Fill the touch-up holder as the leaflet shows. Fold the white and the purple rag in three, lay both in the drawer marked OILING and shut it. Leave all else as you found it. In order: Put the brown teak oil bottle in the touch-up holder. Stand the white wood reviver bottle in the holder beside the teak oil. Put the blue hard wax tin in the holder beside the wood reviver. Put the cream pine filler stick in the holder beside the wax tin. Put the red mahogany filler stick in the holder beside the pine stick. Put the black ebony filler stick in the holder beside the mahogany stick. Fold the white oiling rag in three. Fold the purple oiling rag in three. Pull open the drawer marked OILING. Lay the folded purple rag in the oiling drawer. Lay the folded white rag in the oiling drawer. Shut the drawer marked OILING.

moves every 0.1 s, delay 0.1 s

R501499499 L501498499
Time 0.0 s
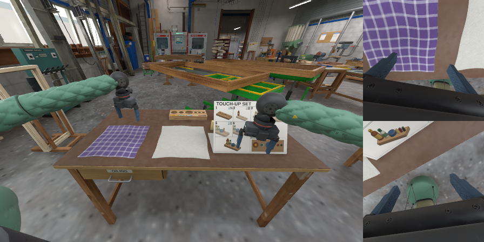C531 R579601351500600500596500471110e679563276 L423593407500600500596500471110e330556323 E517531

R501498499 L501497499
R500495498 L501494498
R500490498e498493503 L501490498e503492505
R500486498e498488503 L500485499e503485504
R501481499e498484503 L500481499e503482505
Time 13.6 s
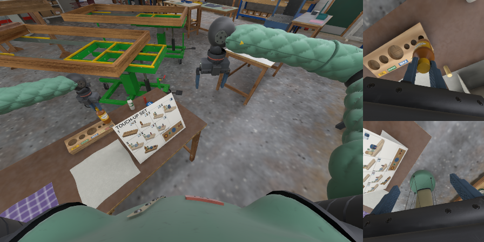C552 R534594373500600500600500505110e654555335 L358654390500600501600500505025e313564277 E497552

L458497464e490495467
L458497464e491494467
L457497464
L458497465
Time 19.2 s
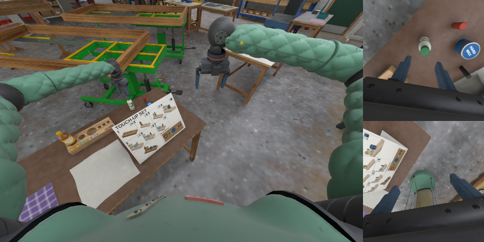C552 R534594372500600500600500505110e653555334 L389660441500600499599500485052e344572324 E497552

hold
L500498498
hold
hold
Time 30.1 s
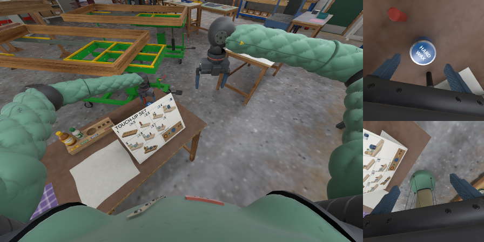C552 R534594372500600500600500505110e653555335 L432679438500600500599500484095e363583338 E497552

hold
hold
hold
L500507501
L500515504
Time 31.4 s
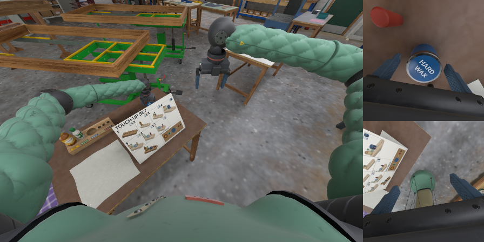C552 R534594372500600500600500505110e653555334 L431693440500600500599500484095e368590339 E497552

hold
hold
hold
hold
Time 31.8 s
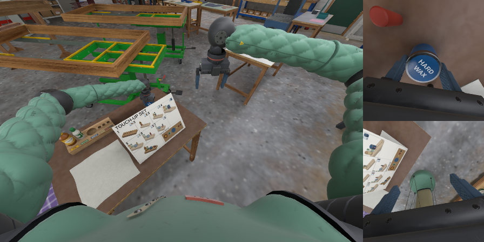C552 R534594372500600500600500505110e653555335 L431693440500600500599500484066e368590339 E497552

hold
L500496499500500500495
L500488499
L499477498
L494466496
L488460492e489484497
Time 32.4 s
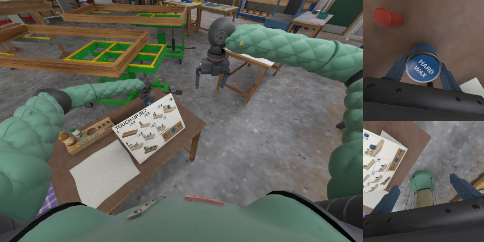C552 R534594372500600500600500505110e653555334 L431691440500600500599500484066e367588339 E497552

L477465484e480483490
L466475476e474487484
L458488471
L454494469
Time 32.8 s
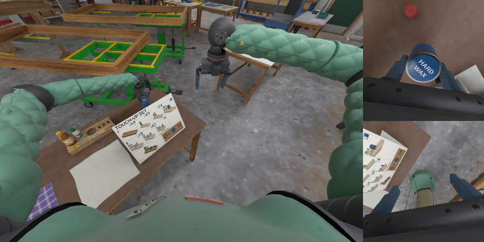C552 R534594372500600500600500505110e653555334 L423676434500600500599500484066e355580333 E497552

L453498468
L454499468e472496472
L455499468
L456498468
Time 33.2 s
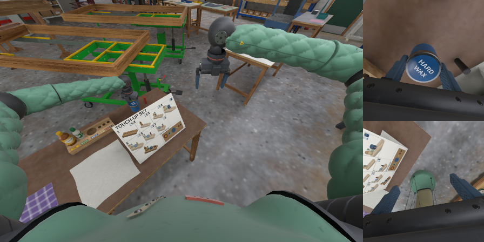C552 R534594372500600500600500505110e653555335 L404675422500600500599500484066e340578319 E497552

L454497467
L455497468e478496470
L455498468e480494471
L456498469e482495472
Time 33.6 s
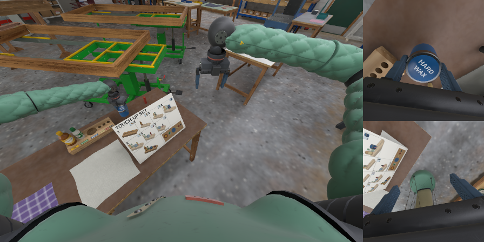C552 R534594372500600500600500505110e653555335 L385675409500600500599500484066e328575304 E497552

L456498469e483496471
L455498468e484496471
L455497468
L456497469
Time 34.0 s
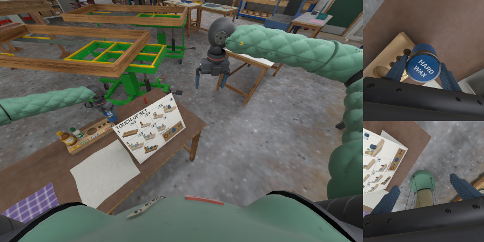C552 R534594373500600500600500505110e654555335 L366676397500600500599500484066e319572288 E497552

L455497468
L455498468
L456498469
L459499471
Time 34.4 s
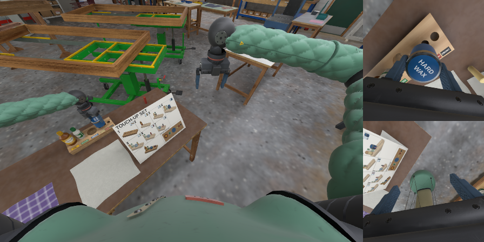C552 R534594373500600500600500505110e654555335 L347676384500600500599500484066e312569272 E497552

L470504478e496497487
L484510486
L495508495
hold
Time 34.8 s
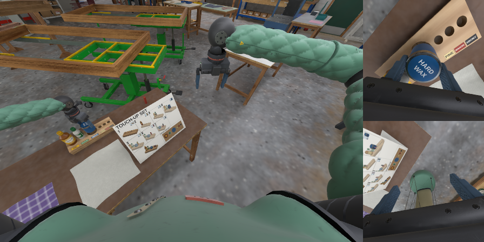C552 R534594373500600500600500505110e654555336 L334678376500600500599500484066e309567264 E497552

hold
hold
hold
hold
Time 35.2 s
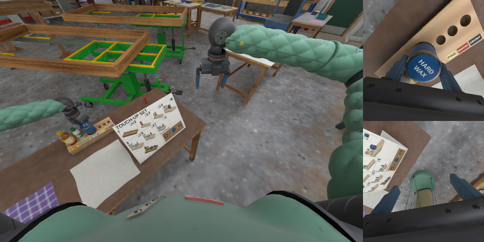C552 R534594373500600500600500505110e654555335 L334679375500600500599500484066e309567263 E497552

hold
L502497499
hold
hold
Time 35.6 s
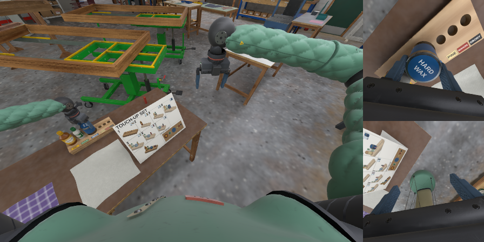C552 R534594373500600500600500505110e654555335 L334679375500600500599500484066e309567263 E497552

hold
L501502499
L501508499
L501512499
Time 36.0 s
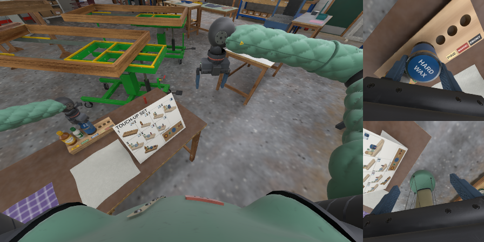C552 R534594373500600500600500505110e654555335 L334680375500600500599500484066e309567263 E497552

L501512499
L501513500
L501515499
L501509499
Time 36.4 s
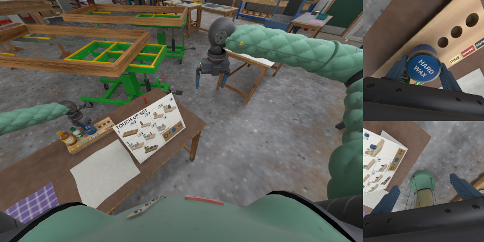C552 R534594373500600500600500505110e654555335 L334687375500600500599500484066e310570266 E497552

hold
L501497499
hold
L501498499500500500519
hold
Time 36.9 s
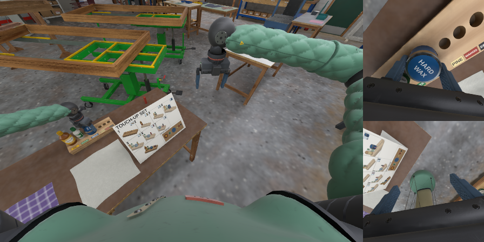C552 R534594373500600500600500505110e654555335 L334689375500600500599500484066e311571266 E497552

hold
hold
L501496499
L501488499
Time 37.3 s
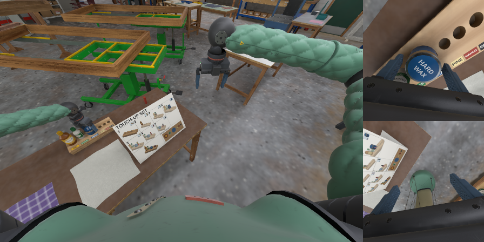C552 R534594373500600500600500505110e654555335 L334689375500600500599500484085e311571267 E497552

L503479498500500500462
L511472497500502500500
L522471496500505501500e500493503
L537479495500510500500e502496509
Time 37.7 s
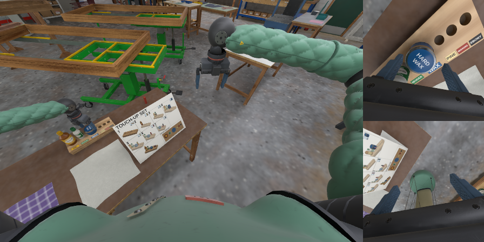C552 R534594373500600500600500505110e654555335 L337681375500600500598500483075e310569264 E497552

L549489494500513500500e504502514
L555495493500514500500e505505517
L555495493500514500500e506506519
L555494493500515500500e507505522
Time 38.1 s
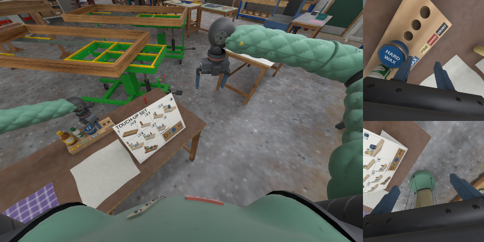C552 R534594373500600500600500505110e654555336 L356677373500600500594500465047e310567266 E497552

L554495492500515500500
L555495493500515500500
L556495492500514500500
L554495493500514500500
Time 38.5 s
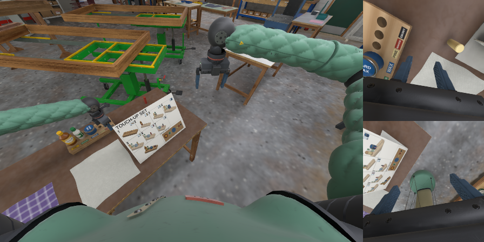C552 R534594373500600500600500505110e654555336 L378675370499600500584501446047e312569272 E497552

L550496493500513499500e512506529
L538501495500510499500
L525505496500506500500
L512505497500503500500
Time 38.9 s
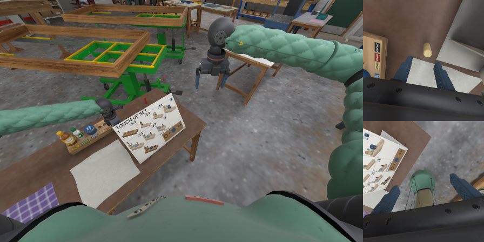C552 R534594373500600500600500505110e653555335 L396675368500600500574500433047e315571281 E497552

hold
hold
hold
L502507500
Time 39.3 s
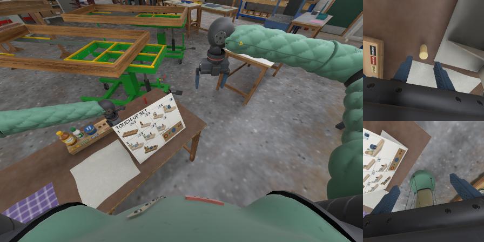C552 R534594373500600500600500505110e653555336 L398677367500600500573500432047e316573283 E497552

L502517501
L502524501
R501499499 L501524500
L501523499
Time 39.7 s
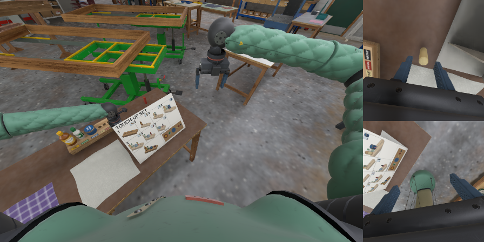C552 R534594373500600500600500505110e653555336 L398684368500600500573500432047e317575285 E497552

L501518499500500500500
L501510498
L501503499
hold
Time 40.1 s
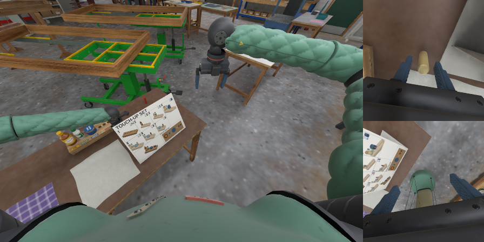C552 R534594373500600500600500505110e653555335 L398691368500600500573500432047e319579286 E497552

L501498499500500500470
L501498499
Le504499509
hold
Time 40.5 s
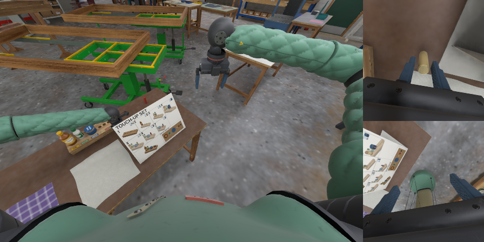C552 R534594373500600500600500505110e653555336 L398691368500600500573500432024e319579287 E497552

hold
hold
L501496499500500501495
L501489499
L500479499
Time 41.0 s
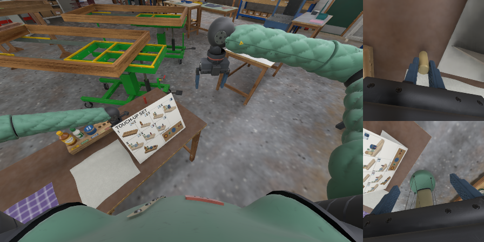C552 R534594373500600500600500505110e653555335 L398691368500600500573500432021e319578287 E497552

L496468500
L491463502
L479467506
L467475510
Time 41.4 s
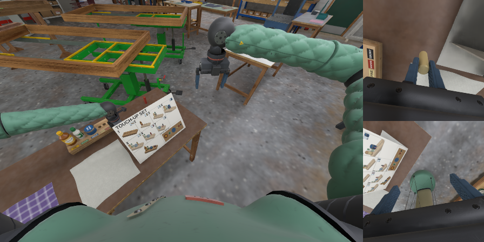C552 R534594373500600500600500505110e653555335 L396680369500600500573500432021e317574284 E497552

L457485513
L452494514e497493494
L450498515
L451498515
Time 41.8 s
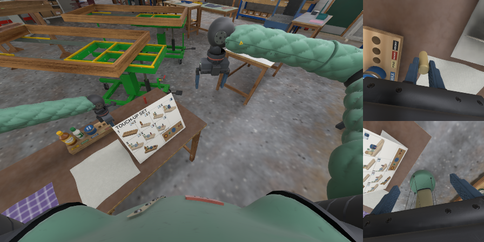C552 R534594373500600500600500505110e653555336 L379674374500600500573500432021e313569277 E497552

L451498514
L451497515
L452497515
L455500513e502500506
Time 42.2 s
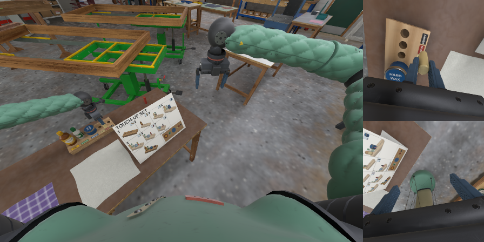C552 R534594373500600500600500505110e654555335 L359674381500600500573500432021e312568273 E497552

L469506509e504503511
L482510505e505506513
L494508501e504505510
hold
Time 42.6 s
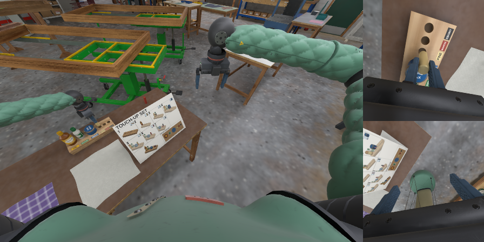C552 R534594373500600500600500505110e654555335 L345676385500600500573500432021e312568273 E497552

hold
hold
L502503499
L503509500
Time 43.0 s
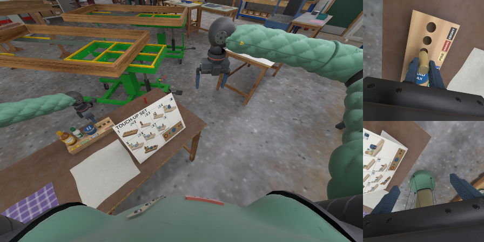C552 R534594373500600500600500505110e654555335 L344677385500600500573500432021e312568273 E497552

L502513500
L501513499
L501515498
L501515498
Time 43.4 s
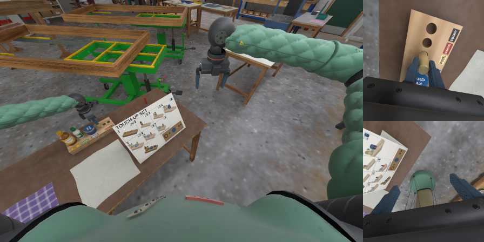C552 R534594373500600500600500505110e654555335 L344681385500600500573500432021e313570275 E497552

L501509499
hold
hold
hold
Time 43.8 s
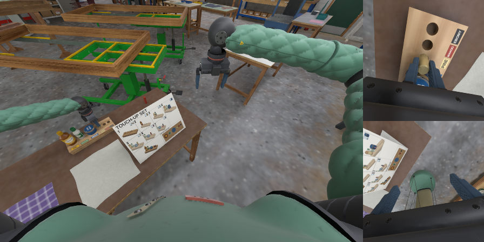C552 R534594373500600500600500505110e654555335 L345687385500600500573500432021e314572277 E497552

L501499499500500500519
hold
hold
hold
L501492499
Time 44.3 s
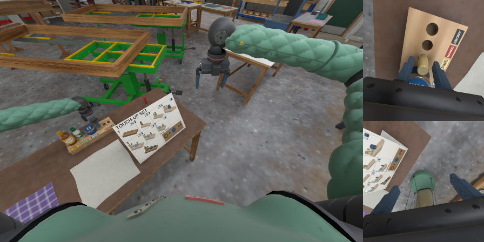C552 R534594373500600500600500505110e654555335 L345687385500600500573500432040e314572277 E497552

L501481499
L505472503500500500508
L513470510
L523475522e510498527
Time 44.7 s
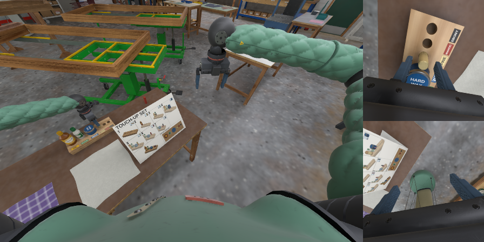C552 R534594373500600500600500505110e654555335 L345681386500600500573500432048e313570275 E497552

L533486532e517503541
L540495539e523508550
L543498541
L541497540
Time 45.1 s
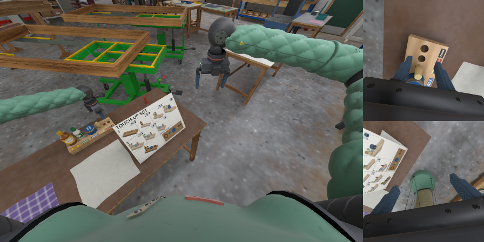C552 R534594373500600500600500505110e654555336 L357675398500600500573500432048e318571288 E497552

L540496539
L541496538501500500500e532511548
L542497539e536510550
L541497540e538510548
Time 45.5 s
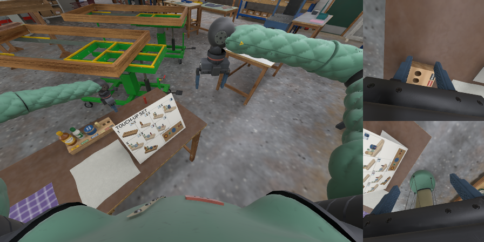C552 R534594372500600500600500505110e653555335 L374675414500600499573500432048e328574304 E497552

L541497540e541510548
L541497540e543510546
L541496540e546511545
L541497540e549510544
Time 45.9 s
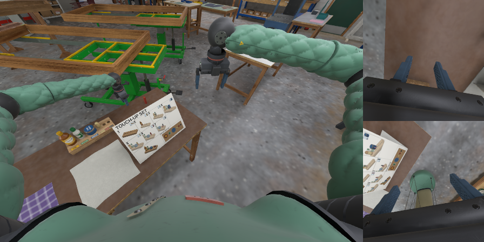C552 R534594373500600500600500505110e653555335 L388675429500600500573500432048e342576321 E497552

L542497539
L541497540
L540497538
L534500532
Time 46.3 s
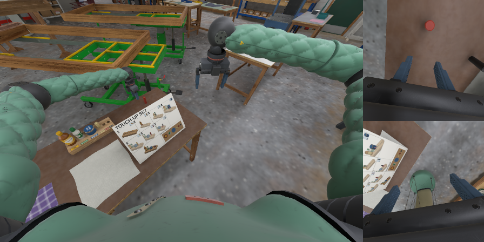C552 R534594372500600500600500505110e653555335 L407674448500600500573500432048e359579336 E497552

L525505523
L513506512
L504502503
hold
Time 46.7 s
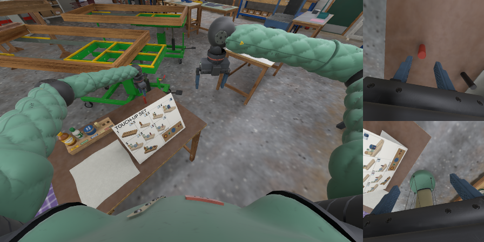C552 R533594372500600500600500505110e652555334 L417676459500600499573500432048e373582344 E497552

hold
hold
L500499499
hold
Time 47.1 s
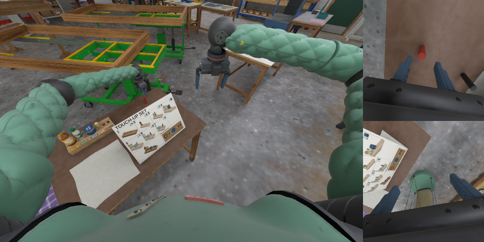C552 R534594372500600500600500505110e653555334 L417676459500600500573500432048e373582345 E497552

L499500500
hold
hold
hold
